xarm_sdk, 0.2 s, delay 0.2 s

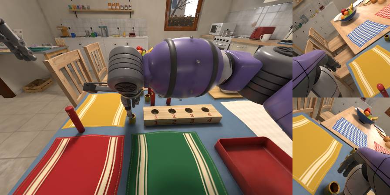R 534 41 66, 0 0 -100, 100 1 0, 47, tips 15 16 124, 24 78 125, 6 78 125, -10 40 66. L 486 302 267, 0 0 -100, -100 0 0, 96, tips 15 12 123, 21 -106 124, 4 -106 125, -13 -107 122. Base. Camera 236 -4 332, 82 -4 -57, -5 -100 0
right.set_servo_cartesian([534.5, 41.4, 65.9, -180.0, 0.1, 90.5])
right.set_gripper_position(417)
right.move_thumb(15.0, 16.0, 124.3)
right.move_index(23.8, 78.1, 125.4)
right.move_middle(5.9, 78.0, 125.4)
right.move_ring(-10.2, 40.4, 66.4)
left.set_servo_cartesian([485.6, 302.0, 266.6, 180.0, 0.0, -90.0])
left.set_gripper_position(850)
left.move_thumb(15.1, 12.0, 123.1)
left.move_index(21.1, -105.7, 124.2)
left.move_middle(4.0, -106.2, 125.3)
left.move_ring(-12.5, -106.9, 121.5)
base.move(0.0, 0.0, 0.0)

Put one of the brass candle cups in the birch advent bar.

right.set_servo_cartesian([534.8, 41.3, 40.1, -180.0, 0.1, 90.5])
right.set_gripper_position(323)
right.move_thumb(14.5, 18.0, 124.5)
right.move_index(23.2, 75.6, 125.9)
right.move_middle(5.9, 75.5, 125.3)
right.move_ring(-10.2, 40.4, 66.2)
left.set_servo_cartesian([485.6, 302.0, 266.8, 180.0, 0.0, -90.0])
base.move(-0.2, 0.0, 0.0)
